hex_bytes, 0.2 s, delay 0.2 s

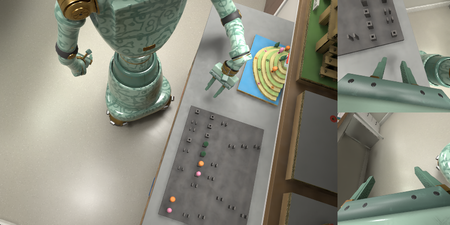R -367 1415 888, -13 53 84, 87 47 -16, 110. L 310 1044 494, -33 87 -36, -71 2 70, 39. Base. Camera 1945, 11 93 35, 99 -11 0

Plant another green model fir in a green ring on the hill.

800800800800800800000800800800800800800A60942653884
